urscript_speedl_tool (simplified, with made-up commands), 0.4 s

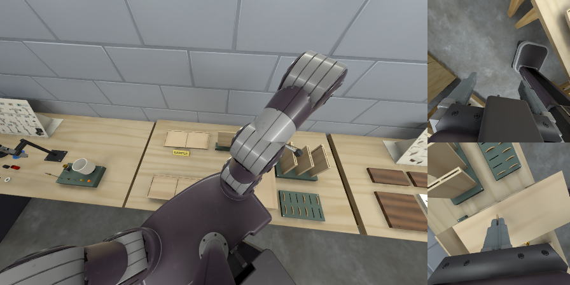R 284 657 275, 15 98 -14, -40 -7 -92, 3. L -474 655 -193, 0 100 0, 82 0 57, 94. Base. Head -34 60. Camera 1735, 0 87 50, 100 0 0

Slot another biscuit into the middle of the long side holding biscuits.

right: speedl(in_tool([-0.300, -0.044, -0.049, 0.30, 0.06, -1.55]), a=5)
right: rq_move(255)
left: speedl(in_tool([0.000, -0.001, 0.000, 0.00, 0.00, 0.00]), a=5)
left: rq_move(0)
set_base([0.000, 0.000, 0.000])
set_head([0.00, 0.00])
